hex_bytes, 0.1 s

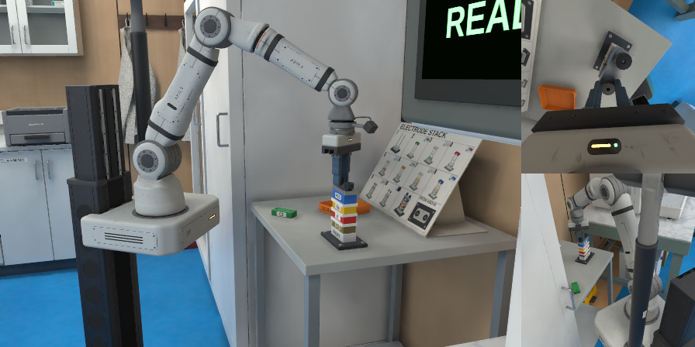R 206 268 1146, -1 100 0, -69 -1 -72, 23. Base. Camera 430, 0 21 98, 100 2 0

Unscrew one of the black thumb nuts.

8027FB7FF7FC7F0762A6F800800800
